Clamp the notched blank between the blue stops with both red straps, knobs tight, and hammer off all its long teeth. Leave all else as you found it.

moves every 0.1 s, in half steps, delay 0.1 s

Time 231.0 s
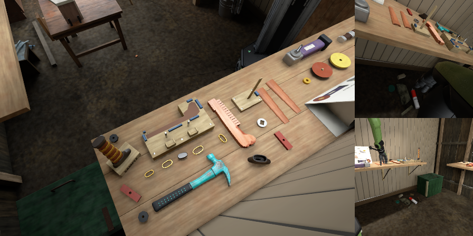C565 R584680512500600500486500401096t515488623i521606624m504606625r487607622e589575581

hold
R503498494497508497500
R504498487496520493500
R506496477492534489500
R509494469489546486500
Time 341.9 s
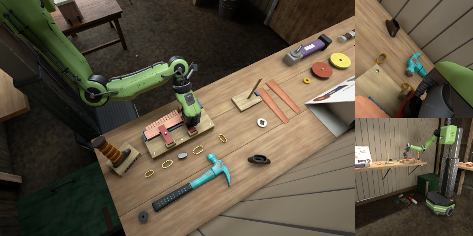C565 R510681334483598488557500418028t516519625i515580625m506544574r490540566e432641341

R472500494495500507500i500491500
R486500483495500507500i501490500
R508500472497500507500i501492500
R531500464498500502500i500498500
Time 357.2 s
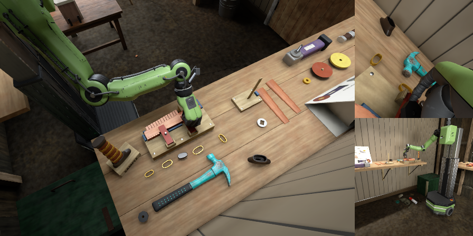C565 R512682331486599491548499412015t505525623i520567624m506544564r490542557e433640342

R491496498508564473500t522537485i503471488r500501499
R496496501506556462500t521534487i503474490
R498498502503546452500t521532488i504477492
R498498502503532458500t513516497i502488497
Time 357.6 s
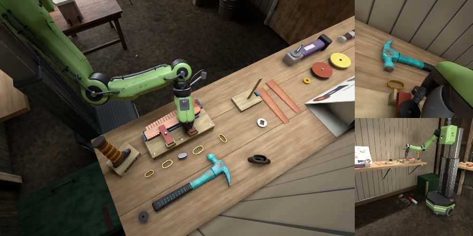C565 R510682331510600499502499400013t504527623i515565624m506545563r490543555e431641341

R501498504503516477500t503499501i500499500
Rt503497501i499501500
R507500503502502498500t504496501i500501500
Rt505495501i500502500
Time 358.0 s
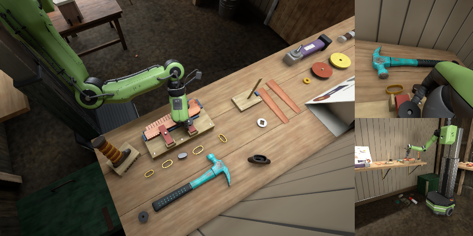C565 R510682331524597498492500400016t501526622i515569625m506545563r490543555e429641340

Rt508491501i500506500m500499503r500499503
Rt509492501i500508500m500499507r500499505
R500500500t507496501m500498507r500499506
Rt505501500i500501500m500500506r500499506
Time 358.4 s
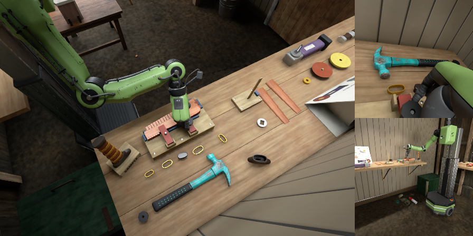C565 R511682331524597498492500400029t511516624i515576625m506544568r490542559e429641340

Ri500498500m500500505r500499505
Rt502502500r500499504
hold
hold
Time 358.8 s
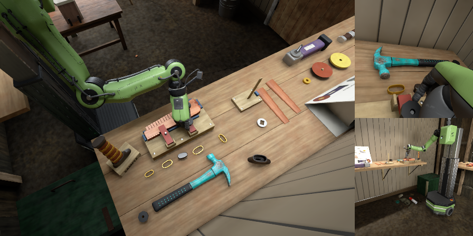C565 R511682331524597498492500400026t514518624i515575625m506543573r490541565e429641340

R506498501498480527500
R510498500497456552500
R510498500494438555500
R507502503491430543500
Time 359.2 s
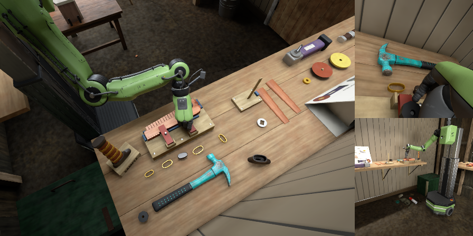C565 R511682331502600500512499401026t515519624i515575625m506543574r490540566e435639343

R503500503489424533500
R501498506486422528500
R501500506481420525500
R501502506480426521500t500503500i500496500
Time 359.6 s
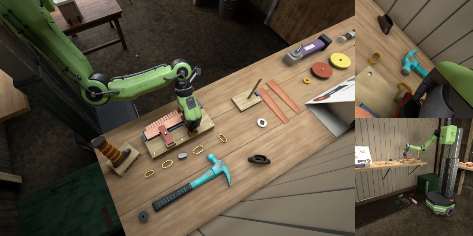C565 R511682331482598488556500417026t515518624i515575625m506543574r490540566e433640341

R501502504486454511500t500510500i500490500
R501500504495482503500t501510499i501490499m500500499r500500499
Rt502525493i503477493m500500497r500500497
Rt504539484i506464484
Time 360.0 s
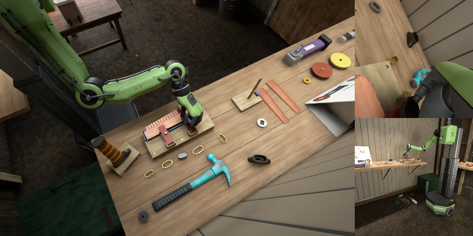C565 R511682331480594472582500442018t515523624i515569625m506543573r490540565e429641339

Rt505542481i507462481m500500497r500500497
R502500500502504500500t505544479i507459479m500500497r500500497
R502500498509526494500t505544480m500500497
R503498495515550486500i507459479m500500497r500500497
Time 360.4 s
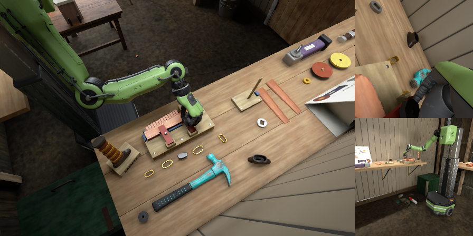C565 R511682331480594472581500442016t515525624i515568625m506543570r490540562e429641339

R501498496516562482500t506542481i506460480m500500497
R499498494514564480500t509540482i505463482m500500497r500501497
R497498495514566478500t513538484i504466485m500500497
R495498495511566477500t516537485i503468486m500501498r500501498
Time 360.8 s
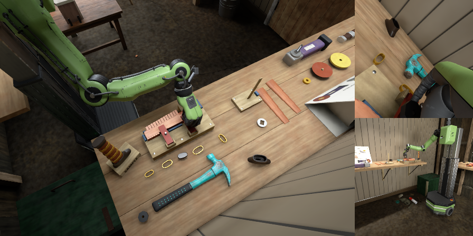C565 R512682331486599491548499412015t504525623i518566624m506544565r490541558e434640342

R491498498509564475500t520536486i502469487m500501498r500501498
R489498498506560474500t524535487i501471488r500501499
R490498500504540483500t527534487i500472488m500501499r500501499
Rt530533487
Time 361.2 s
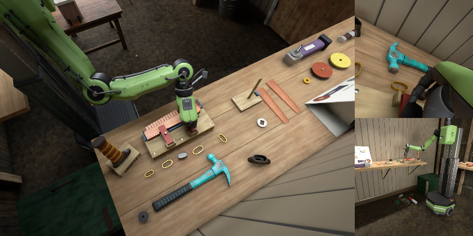C565 R512682331504600500509499400012t498527622i522564624m506545563r490542556e434640343

Rt529532488i500474489
Rt525531488i501475490
R511498504t516524493i503482494
Rt507508499i502494499
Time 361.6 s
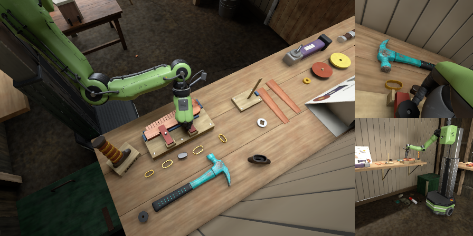C565 R510682331504600500505499400013t505527623i515565624m506545562r490543556e434640343

R509498504t500499500i501500500
Rt501498500i501501500
Rt502497500i501502500
Rt503496500i501503500
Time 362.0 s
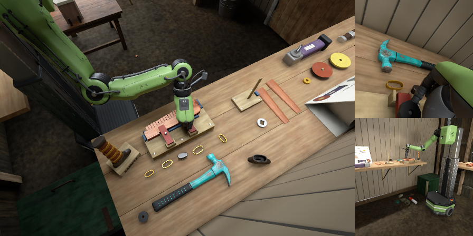C565 R511682331504600500505500400017t502525622i516568625m506545562r490543556e434640343

R502498502t509490501i500509500m500499505r500498505
Rt512491502i499511500m500498507r500497506
R500500500t510495501i499506500m500498507r500498508
Rt504500501i499500500m500500506
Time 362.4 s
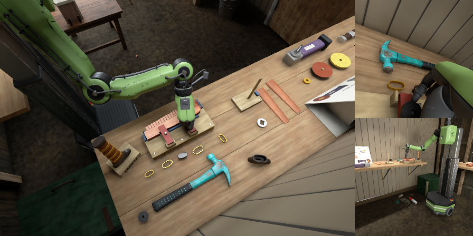C565 R511682331504600500505500400030t512515624i516578625m506544568r490540561e435640343

R500496500t501502500m500500505r500500504
R500480502
R503458503498500500500t500496500i499504500
R504438507497498497500
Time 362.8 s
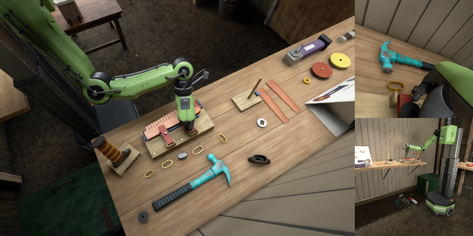C565 R511679331504600500505499400028t515516624i515577625m506543574r490540566e436639343

R504432518495492489500i500504500
R504460542497478476500
R501498567502466463500
R496518583507458457500
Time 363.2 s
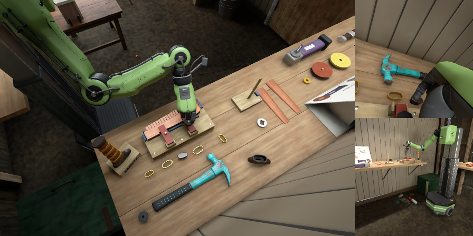C565 R513669335513599498512496401035t515512624i515581625m506543574r490540566e434638340

R491520586513456456500
R487520585517454459500
R486522581520454463500
R481522580525452466500
